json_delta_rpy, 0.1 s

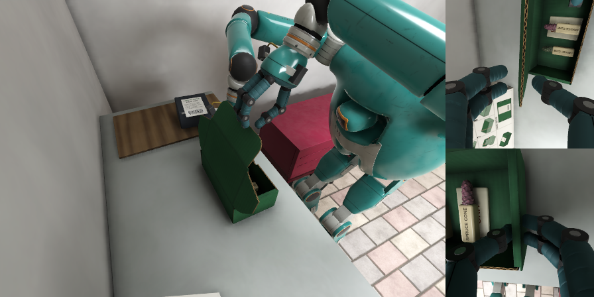R 544 -111 62, 24 14 -96, 3 -99 -14, 4, tips 0 -12 144, 12 9 146, -12 9 146. L 553 31 258, 50 0 -87, -87 -1 -50, 28, tips 0 23 145, 12 -22 146, -12 -22 147. Base. Camera 755 340 530, -29 -66 -70, -92 40 0

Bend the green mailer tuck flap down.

{"right": {"grip": 0.00}, "left": {"position": {"x": 3.3, "y": -0.2, "z": -5.4}, "rotation": {"roll": -0.3, "pitch": -0.7, "yaw": -0.1}, "grip": 0.23}}
